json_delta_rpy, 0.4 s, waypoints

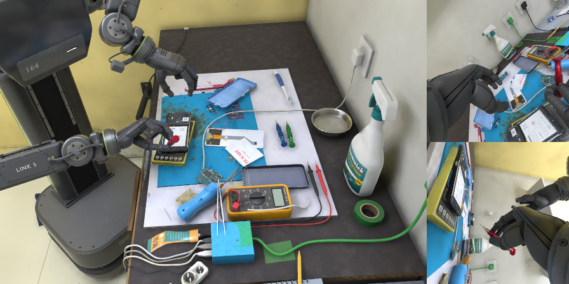R 517 39 102, 78 47 -41, -27 84 47, 8, tips 13 28 104, 20 48 106, 5 49 105, -8 36 47, -18 35 43. L 479 128 182, 15 12 -98, -78 -59 -19, 36, tips 12 -15 104, 20 -64 105, 5 -64 105, -9 -34 55, -18 -33 50. Camera 1048 -332 707, -51 51 -69, 73 68 -5

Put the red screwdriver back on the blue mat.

{"right": {"position": {"x": 4.7, "y": -9.7, "z": -7.9}, "rotation": {"roll": -2.2, "pitch": 16.3, "yaw": -13.1}, "grip": 0.00, "thumb": {"thumb_x": 2.3, "thumb_y": 18.1, "thumb_z": -6.4}, "index": {"index_x": -2.0, "index_y": -10.4, "index_z": -4.1}, "middle": {"middle_x": -0.9, "middle_y": -8.4, "middle_z": -3.9}, "ring": {"ring_x": -0.2, "ring_y": -0.6, "ring_z": -0.4}, "little": {"little_x": 0.5, "little_y": -0.7, "little_z": 0.7}}, "left": {"position": {"x": -1.9, "y": 5.6, "z": -4.7}, "rotation": {"roll": 0.5, "pitch": -0.8, "yaw": 3.0}, "thumb": {"thumb_x": 0.1, "thumb_y": 0.2, "thumb_z": 0.0}, "index": {"index_x": 0.0, "index_y": 0.1, "index_z": 0.0}, "middle": {"middle_x": 0.0, "middle_y": 0.2, "middle_z": 0.0}, "ring": {"ring_x": 0.0, "ring_y": -0.2, "ring_z": 0.2}, "little": {"little_x": 0.4, "little_y": 0.4, "little_z": -0.4}}}
